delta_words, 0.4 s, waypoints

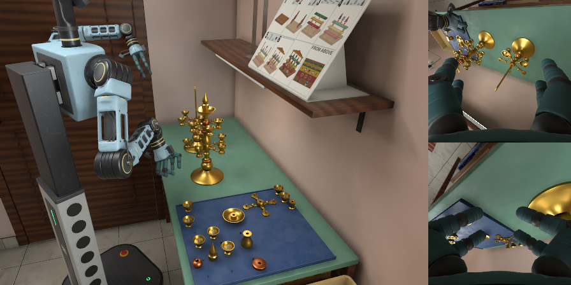R -175 688 1070, 41 90 -15, 36 -1 93, 38, tips 19 -27 112, 19 28 112, -19 27 112, -19 -27 112. L -354 361 1527, 41 81 -43, -7 50 86, 112, tips 19 66 131, 19 -66 131, -19 -66 131, -19 66 131. Base. Camera 782, 0 45 89, 100 1 0

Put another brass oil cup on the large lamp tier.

R right 57 down 33 near 127 tipnear 2 cw 20 tipright 3 open 1t500499500i500500500m500500500r500500500 L right 1 tipaway 0 B500500500
